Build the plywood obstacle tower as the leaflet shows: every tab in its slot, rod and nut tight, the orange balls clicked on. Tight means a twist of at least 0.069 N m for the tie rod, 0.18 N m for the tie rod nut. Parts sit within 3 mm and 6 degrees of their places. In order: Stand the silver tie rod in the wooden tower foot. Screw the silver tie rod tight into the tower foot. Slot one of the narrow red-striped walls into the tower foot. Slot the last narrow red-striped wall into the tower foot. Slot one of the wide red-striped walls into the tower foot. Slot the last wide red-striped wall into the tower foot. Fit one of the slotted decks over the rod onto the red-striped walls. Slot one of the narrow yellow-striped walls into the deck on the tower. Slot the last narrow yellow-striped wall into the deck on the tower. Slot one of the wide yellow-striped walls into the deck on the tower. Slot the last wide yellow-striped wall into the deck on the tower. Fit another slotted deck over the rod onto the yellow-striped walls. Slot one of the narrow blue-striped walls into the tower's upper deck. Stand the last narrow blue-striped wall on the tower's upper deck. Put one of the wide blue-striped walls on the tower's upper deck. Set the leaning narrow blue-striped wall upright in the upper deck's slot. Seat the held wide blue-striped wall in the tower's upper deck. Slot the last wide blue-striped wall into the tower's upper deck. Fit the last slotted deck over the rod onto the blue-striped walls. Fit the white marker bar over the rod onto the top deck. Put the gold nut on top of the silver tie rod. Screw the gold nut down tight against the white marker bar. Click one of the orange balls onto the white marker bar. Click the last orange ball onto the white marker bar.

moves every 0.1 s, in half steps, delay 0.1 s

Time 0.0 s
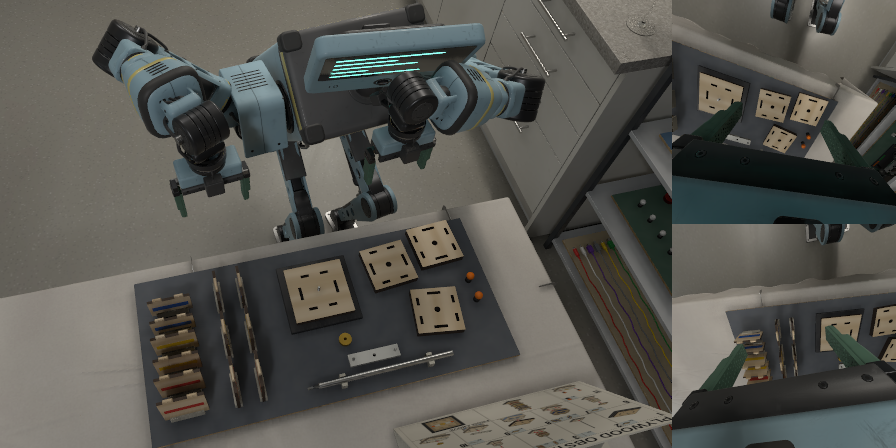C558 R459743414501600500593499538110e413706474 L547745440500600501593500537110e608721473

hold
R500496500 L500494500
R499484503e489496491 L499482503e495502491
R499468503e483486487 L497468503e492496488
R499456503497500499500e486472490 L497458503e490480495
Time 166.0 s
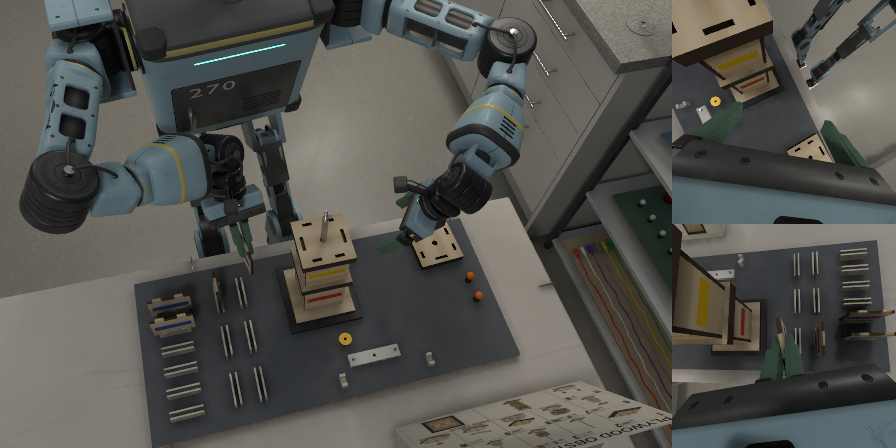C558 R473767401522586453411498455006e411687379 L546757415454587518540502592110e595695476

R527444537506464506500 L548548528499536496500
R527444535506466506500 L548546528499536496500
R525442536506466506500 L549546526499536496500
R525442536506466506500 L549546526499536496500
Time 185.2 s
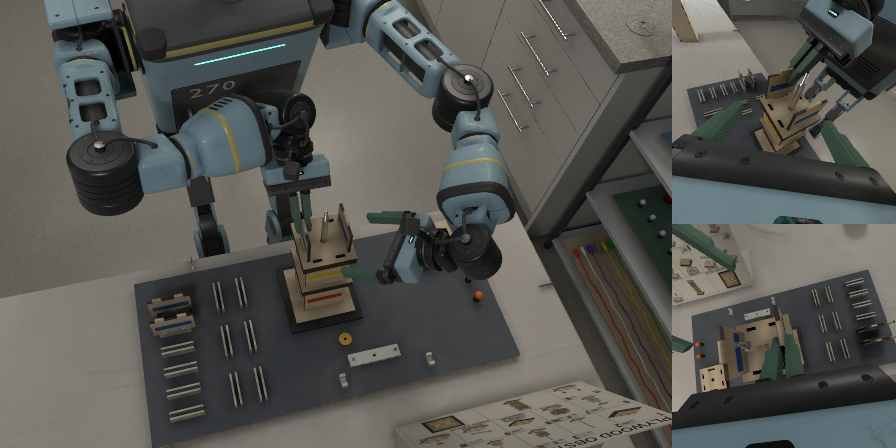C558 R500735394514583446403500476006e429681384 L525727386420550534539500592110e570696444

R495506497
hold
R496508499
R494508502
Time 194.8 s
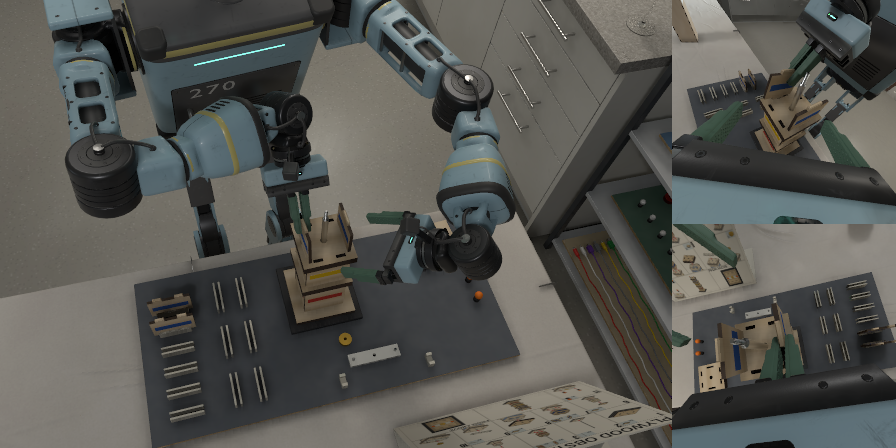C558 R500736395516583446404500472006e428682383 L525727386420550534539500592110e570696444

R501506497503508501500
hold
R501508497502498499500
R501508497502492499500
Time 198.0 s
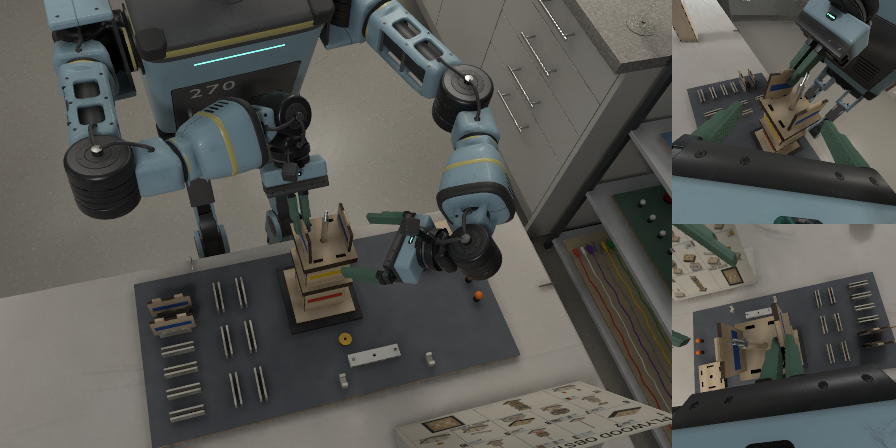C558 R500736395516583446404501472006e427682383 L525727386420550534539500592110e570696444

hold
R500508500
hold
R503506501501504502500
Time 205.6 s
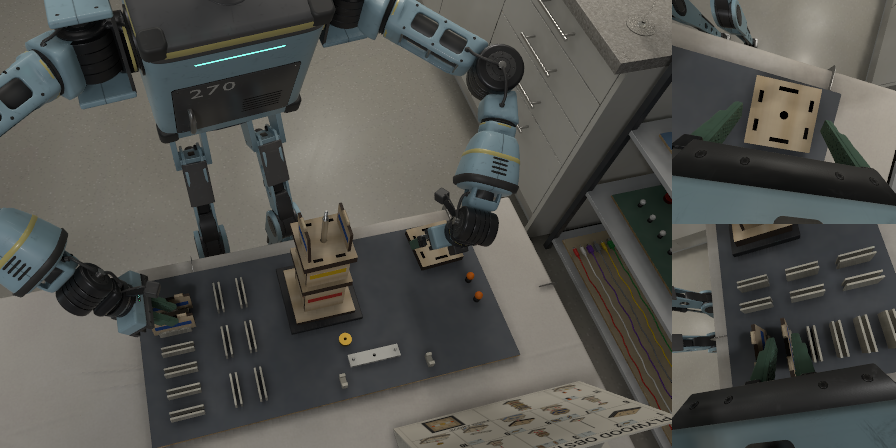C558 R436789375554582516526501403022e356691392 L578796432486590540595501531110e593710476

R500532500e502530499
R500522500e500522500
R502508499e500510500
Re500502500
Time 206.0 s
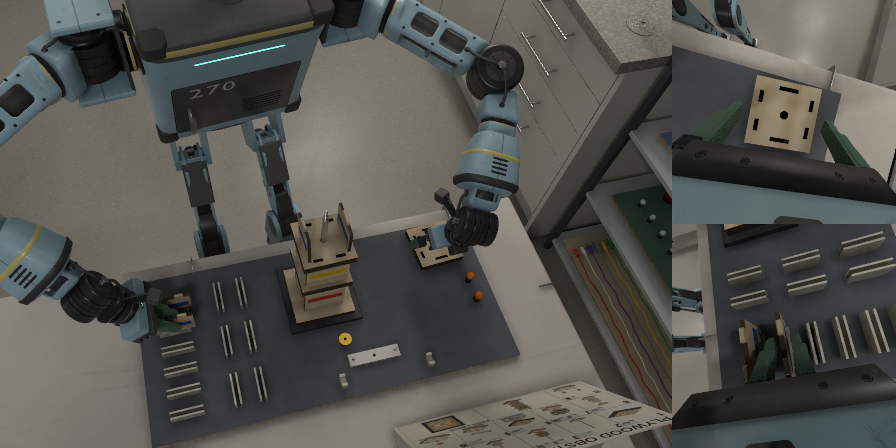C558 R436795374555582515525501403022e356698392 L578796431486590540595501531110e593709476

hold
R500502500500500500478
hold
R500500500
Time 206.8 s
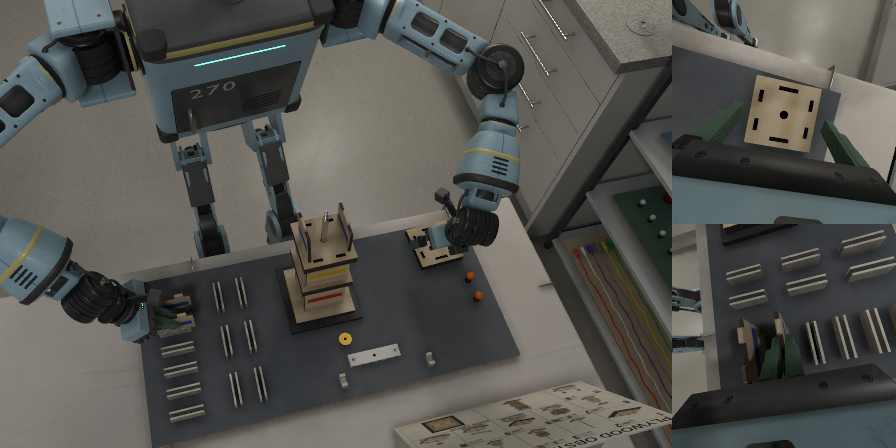C558 R436796374555582515525501403006e356698392 L578795431486590540595501531110e593709476

R502440499e469492521
R507422502e463496527
R522414503e480484515
R540416506e505470496
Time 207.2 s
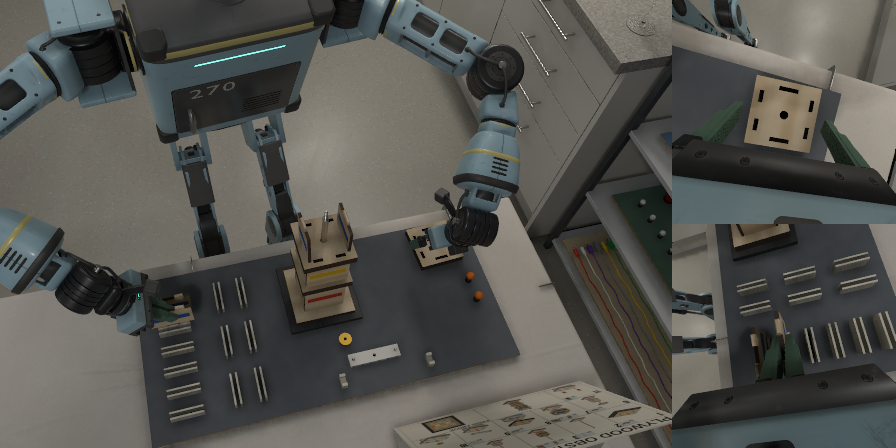C558 R436784374555582515525501403006e350697396 L578795431486590540595501531110e593709476

R559422506
R572424507
R577426510
R577428508
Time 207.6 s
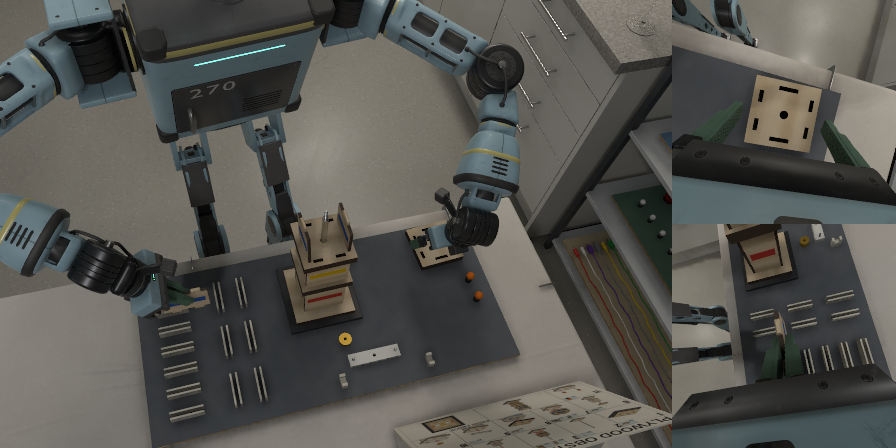C558 R448766375555582515525501403006e354690393 L578796431486590540595501531110e593709476

R575428509
R575426509e557454476
R577426508e558456478
R577426508e561458481
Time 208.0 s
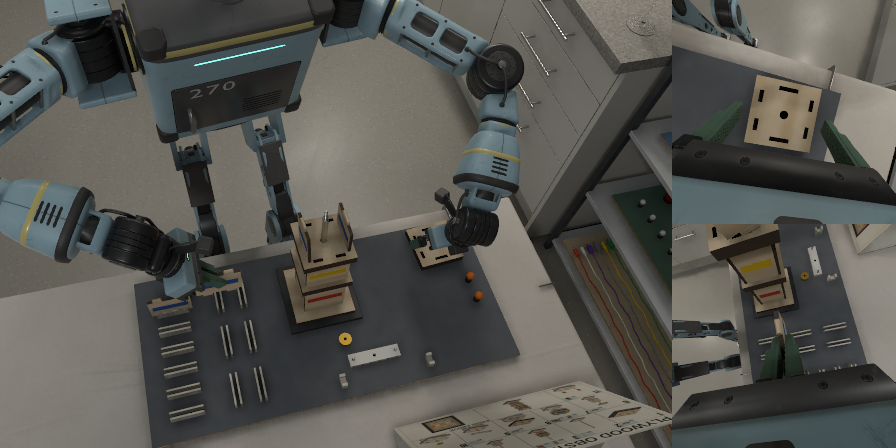C558 R465750377555582515525501403006e365682388 L578795431486590540595501531110e593709476

R575430511
R578426507
R582440511
R589448514
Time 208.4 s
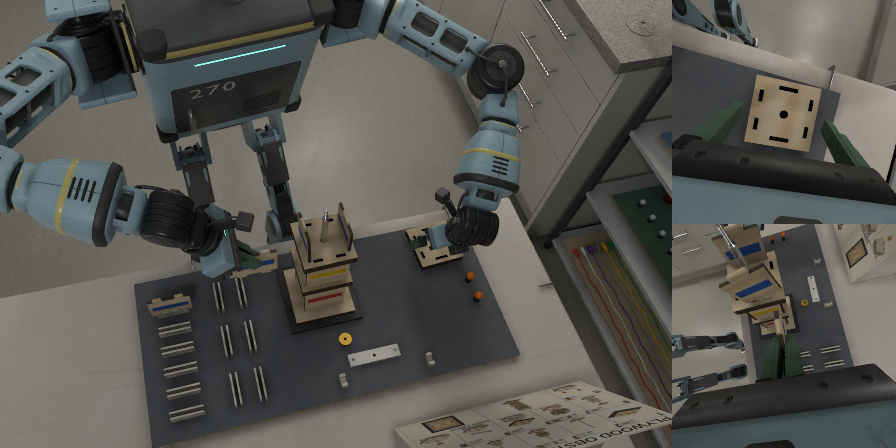C558 R482734378555582515525501403006e379673384 L578795431486590540595501531110e593709476

R597466520e591470495
R598482522
R587492519
R570502519
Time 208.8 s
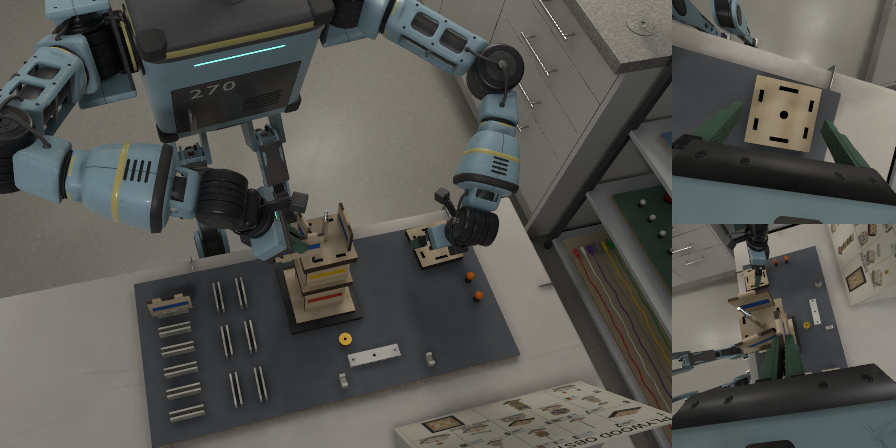C558 R503726382555582516525501403006e398667383 L578795431486590540595501531110e593709476

R547514516
R527524512
R511530509
R503530508
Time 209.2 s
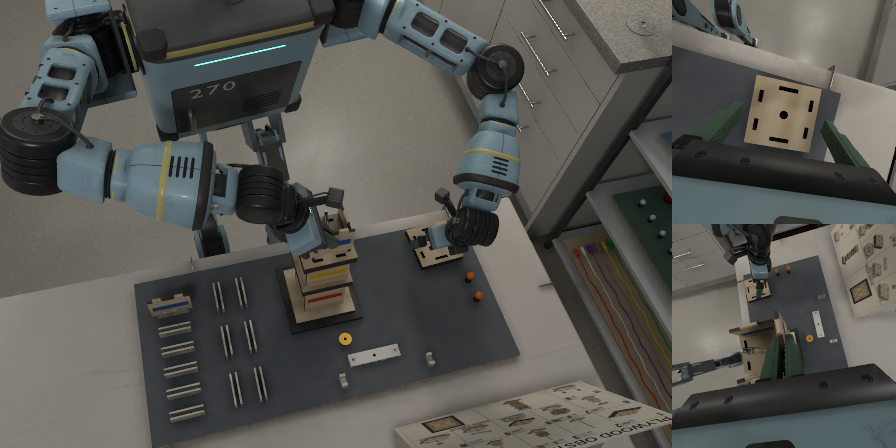C558 R514729385555582515525501403006e409668383 L578796431486590540595501531110e593709476

R497520505
R498506501
hold
hold
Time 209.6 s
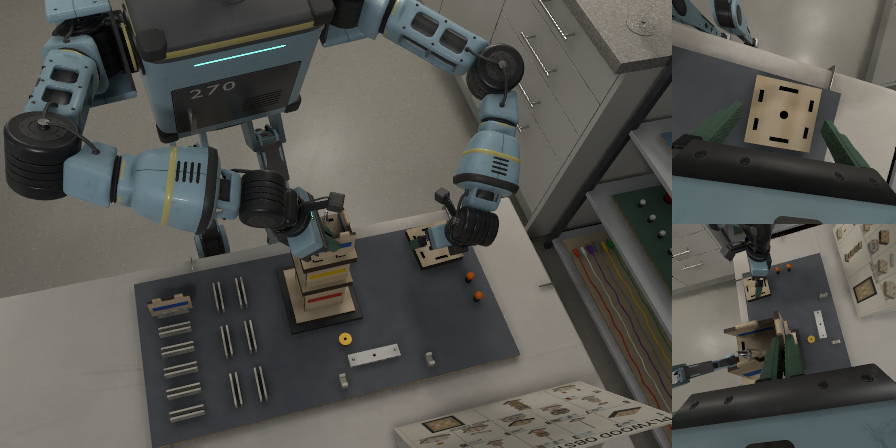C558 R514733386555582515525501403006e410670382 L578795431486590540595501531110e593709476

R499502503
R497504505
R496506506
R496510506
R497514503501498502500
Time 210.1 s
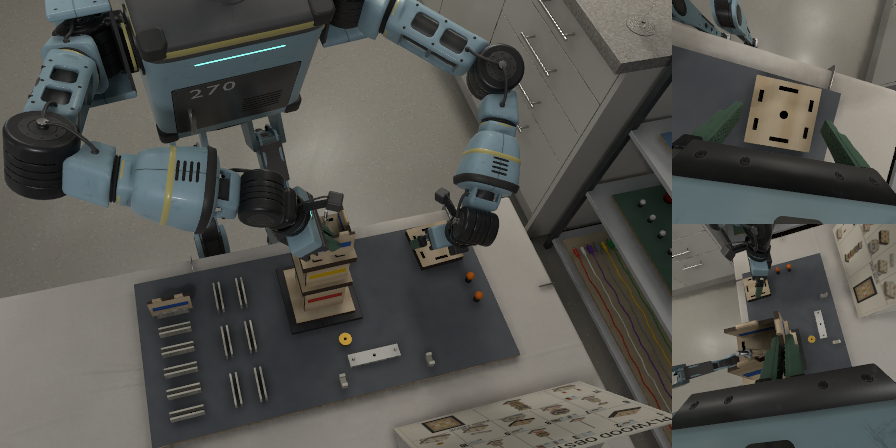C558 R514733386556582515525501403005e410669382 L578795431486590540595501531110e593709476

R500500500500500500500
R499494503500500500500
hold
hold
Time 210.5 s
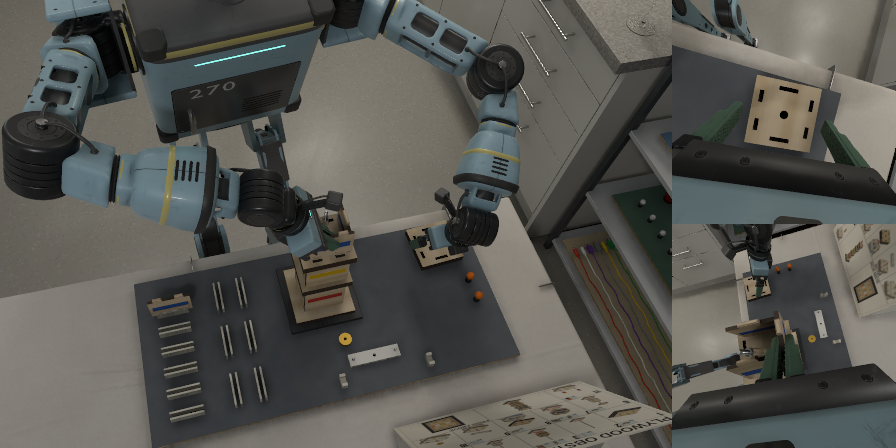C558 R514733387555582515525501403006e410669382 L578795431486590540595501531110e593709476

hold
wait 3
R500504500501500502500
R501506502
R501508502
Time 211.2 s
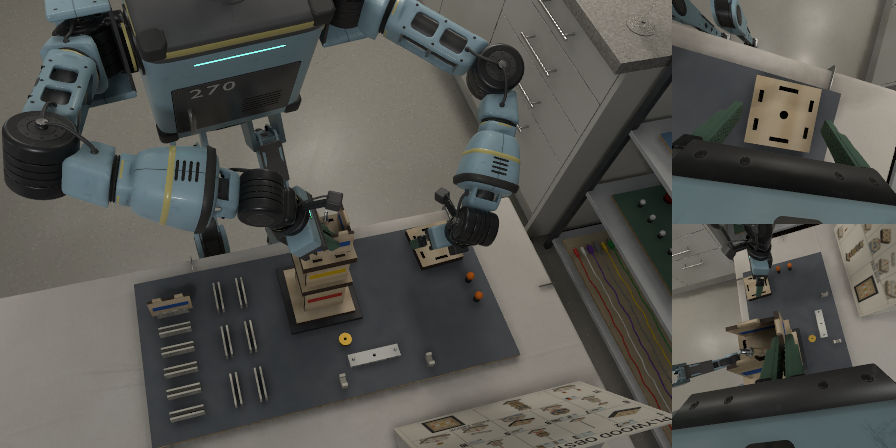C558 R514733387555582515525501403006e410670382 L578795431486590540595501531110e593709476

R498508501
R498508501
R498508501
hold
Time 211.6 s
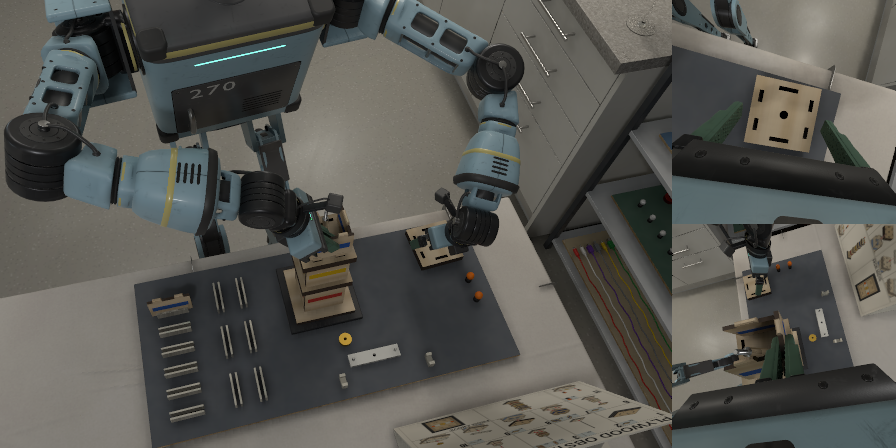C558 R514735387555582515525501403006e410670382 L578795431486590540595501531110e593709476

R501504502
R501504502
R501506502
hold
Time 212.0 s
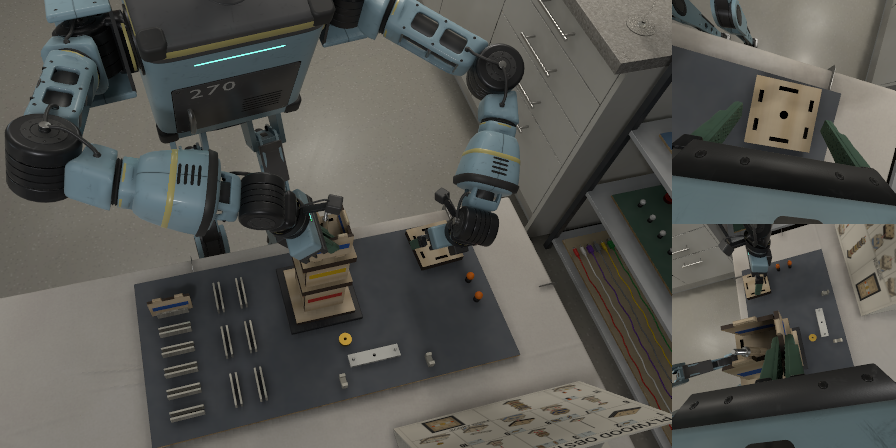C558 R514735387554582515525501403005e410671382 L578795431486590540595501531110e593709476

hold
R499506503
hold
R501506502
hold
R501508502
R500508500
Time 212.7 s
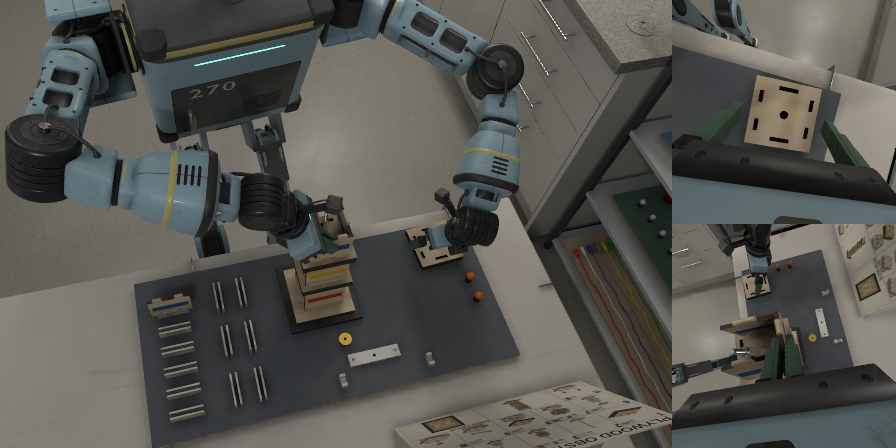C558 R514736387555582515525501403006e410671382 L578795431486590540595501531110e593709476

hold
R499506503
R497506503
R499508504
hold
R501506504
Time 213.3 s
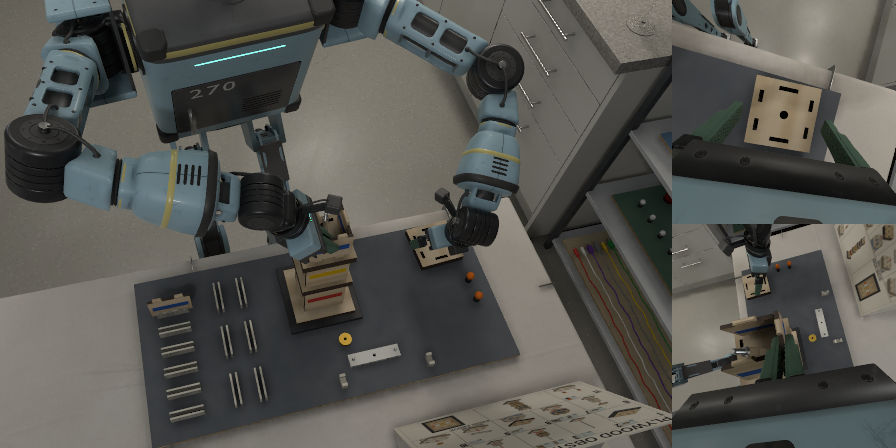C558 R514736387555582515525501403005e410671382 L578795431486590540595501531110e593709476

hold
R504508505
R503508503
R504506501
hold
R504508501
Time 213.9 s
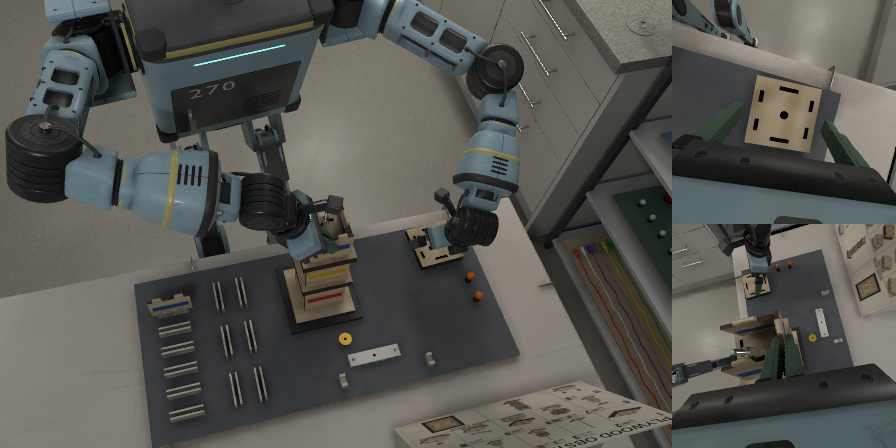C558 R514736387555582515525501403006e410671382 L578795431486590540595501531110e593709476

R502508499
R501506497
R499506496
R497508499
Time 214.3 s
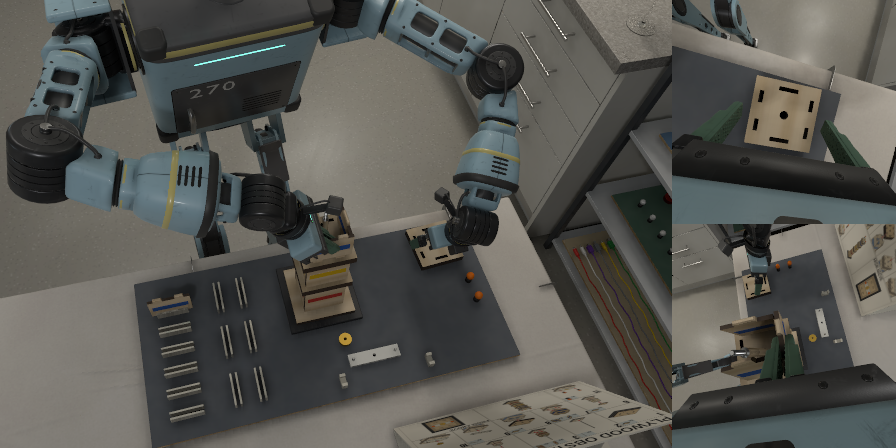C558 R514736387555582516525501403006e410671382 L578795432486590540595501531110e593709476

hold
R496508499
R494508500
R494508502
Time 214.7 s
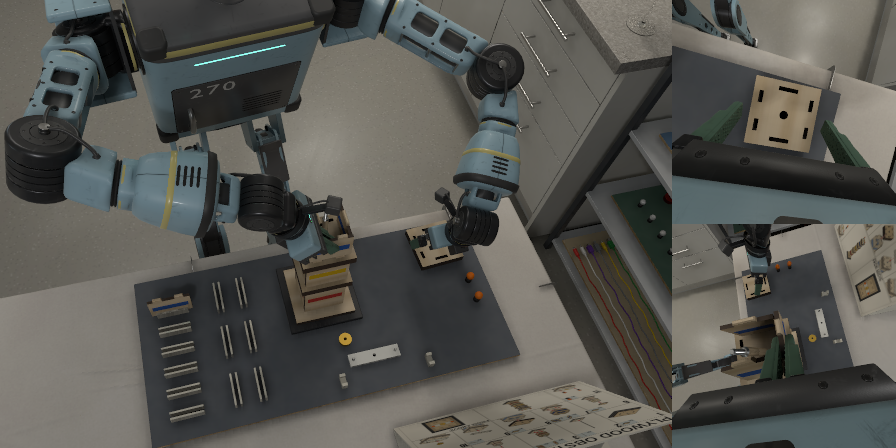C558 R514736387555582515525501403006e410671382 L578795432486590540595501531110e593709476

R494508502
R493508504
R496508506
hold
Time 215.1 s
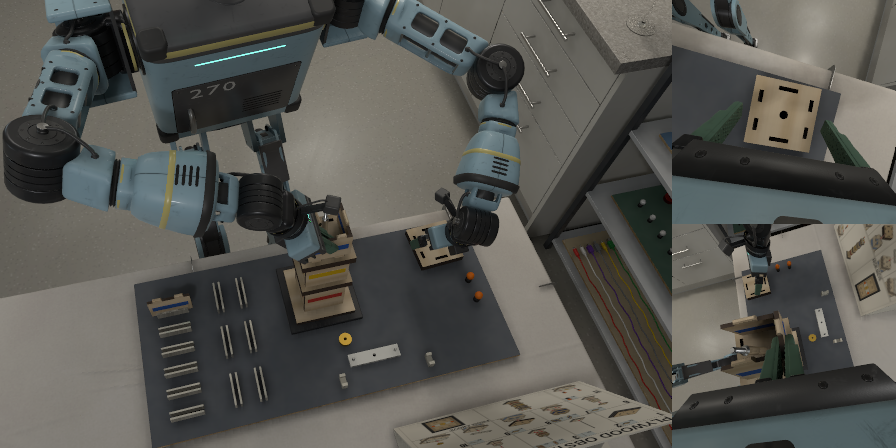C558 R513736387555582515525501403005e409671382 L578796431486590540595501531110e593709476

R499508509
R499508511
hold
R501506510
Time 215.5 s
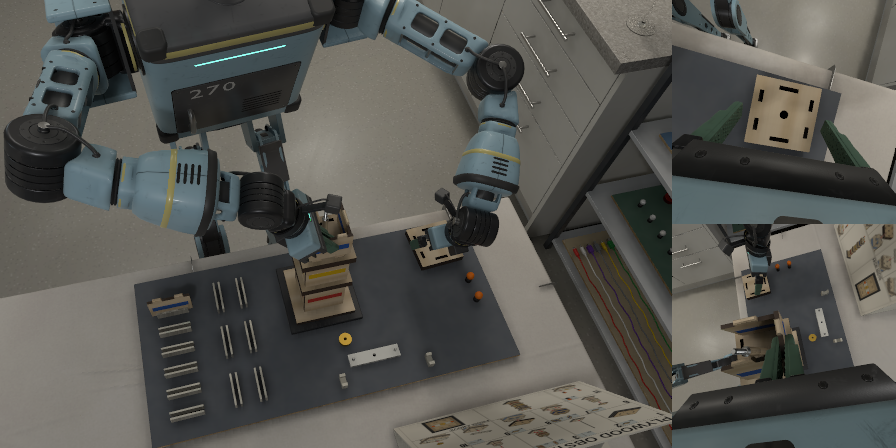C558 R514736387555582515525501403005e410671382 L578796431486590540595501531110e593709476

R500506506
R499506504
R499508503
hold
R501506502
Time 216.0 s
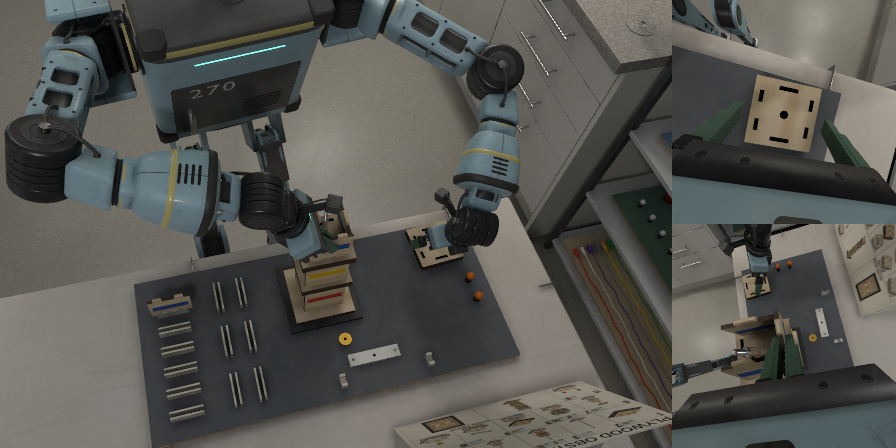C558 R514736387555582515525501403005e410671382 L578795431486590540595501531110e593709476

hold
R501508504
R504508505
R505508503
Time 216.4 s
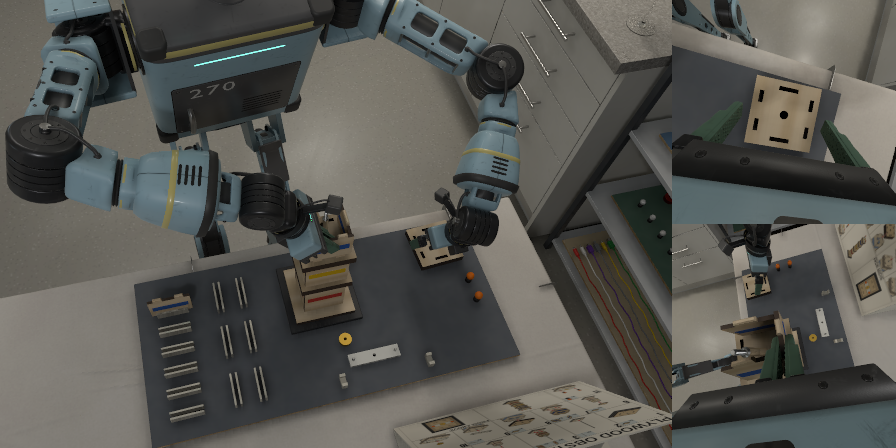C558 R514736387555582515525501403005e410671382 L578795431486590540595501531110e593709476

R505506503
R507506502
hold
R508508499
R508506497
R506506498
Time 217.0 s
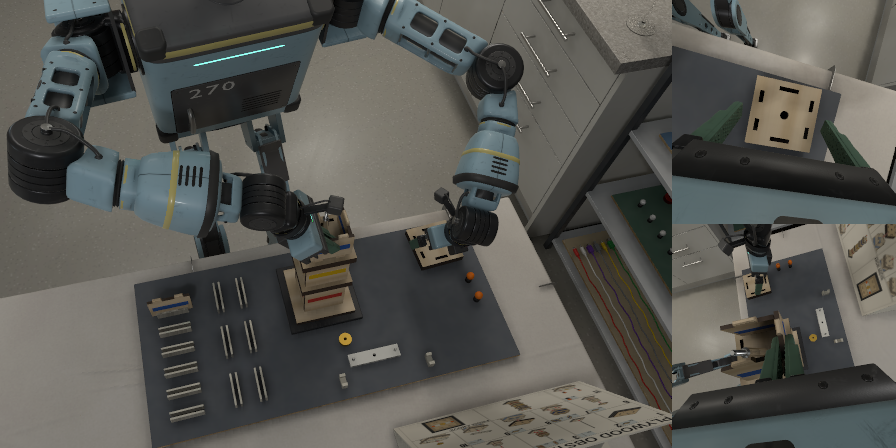C558 R514736387554583516526502403006e411672382 L578795431486590540595501531110e593709476

R504508501497498499500
R503508501
R503508501500496500500
hold
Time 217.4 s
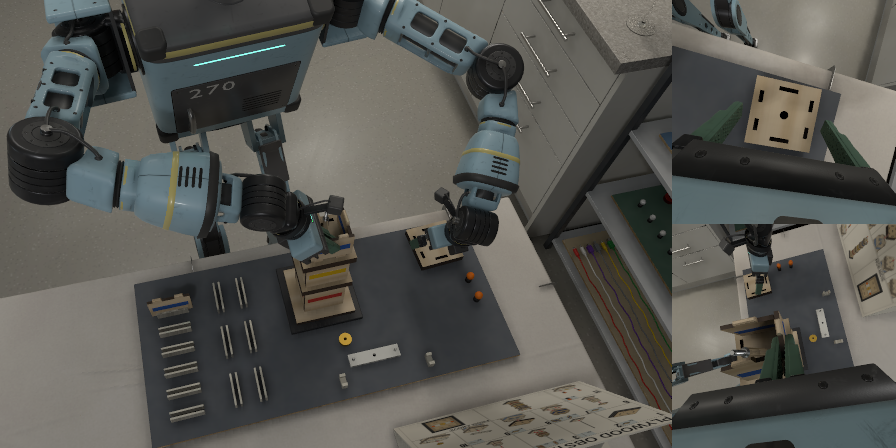C558 R514736387554582516526501404006e411672382 L578795431486590540595501531110e593709476

R502506499
R501506496
R503506495
R500508494
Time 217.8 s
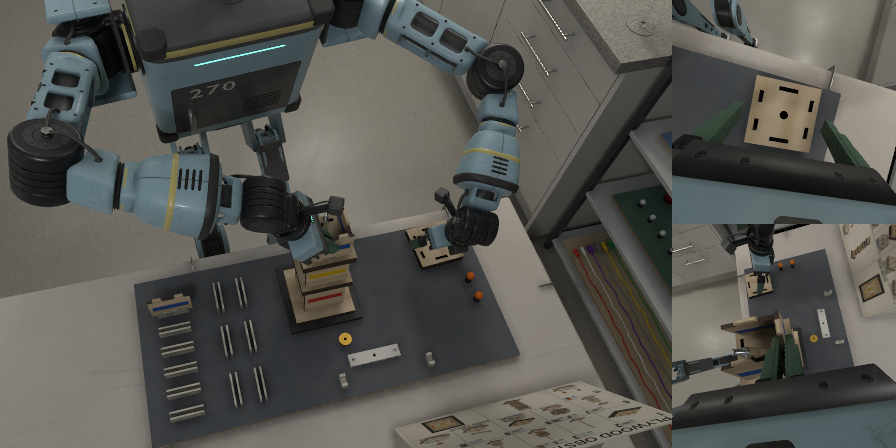C558 R514736387554582517528502404006e410673381 L578795432486590540595501531110e593709476

R499506492
R497506492
R499508496
R499508498
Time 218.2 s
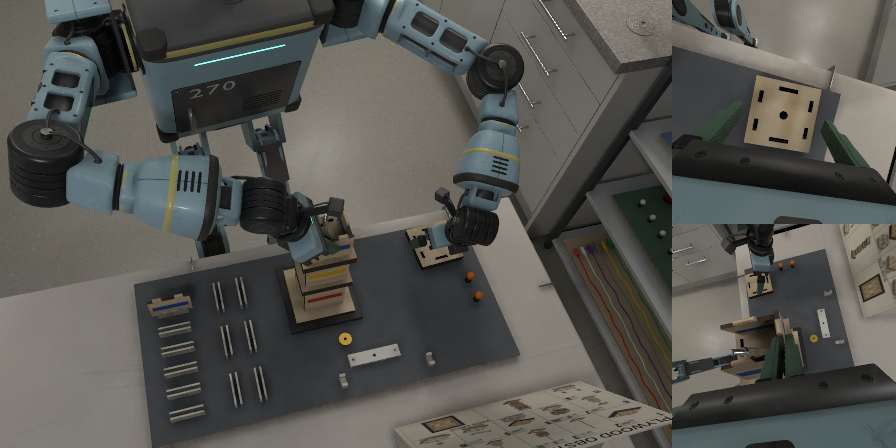C558 R514736387554582518528503404006e410673381 L578795432486590540595501531110e593709476

R499506498497502499500
hold
R499508496498502501500
hold
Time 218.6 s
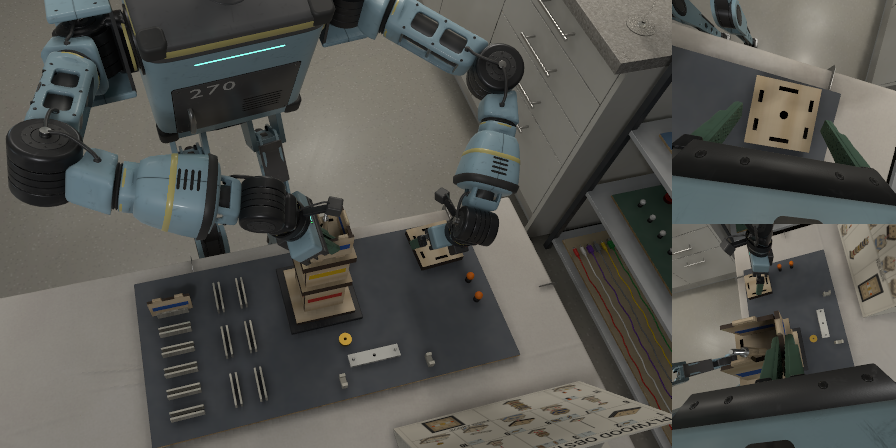C558 R514736387555582517527502404006e410673381 L578795431486590540595501531110e593709476

R496506495
R494506494
R492508494
hold
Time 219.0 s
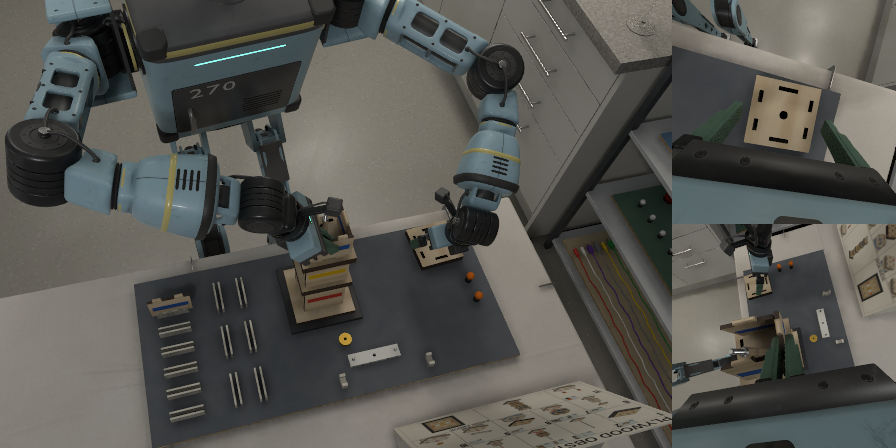C558 R514736387555582517526502403006e410673381 L578795432486590540595501531110e593709476

R491508497
hold
R491510499
R490510501
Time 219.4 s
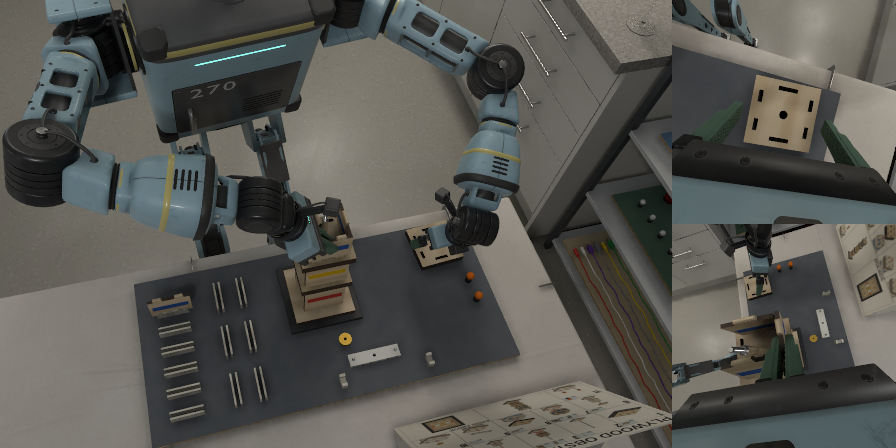C558 R513736386556581517526502403006e409673381 L578796431486590540595501531110e593709476

R491508503
hold
R493510504
R496510506497500503500
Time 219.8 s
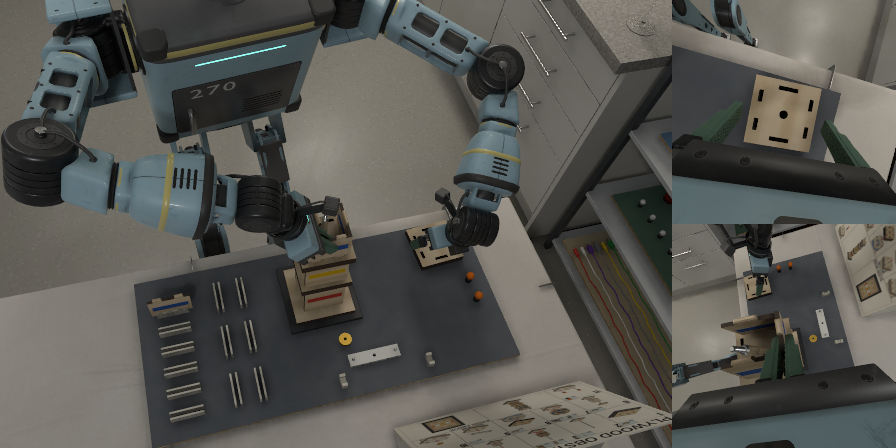C558 R513736387556581516526502403005e408672381 L578796431486590540595501531110e593709476

R497510503499502503500
R501508502499502503500
R503508501499502503500
R502508499
